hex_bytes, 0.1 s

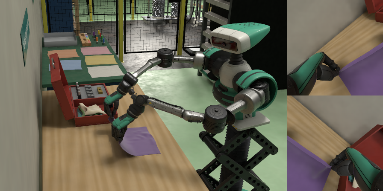R -150 845 1607, 0 100 0, -97 0 -26, 0, tips 15 44 124, 26 50 126, 5 45 123, -10 43 56, -22 42 51. L -93 845 1383, 0 100 1, 97 0 25, 0, tips 16 -41 125, 24 -51 126, 6 -47 123, -10 -43 56, -22 -42 51. Base. Camera 951, 1 41 91, 100 -2 0

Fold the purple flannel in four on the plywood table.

7FA7B77EE800800800FFF8008008008008008008008008008008008008008008007FF83B7EB800800800FFF800800800800800800800800800800800800800800800800800800
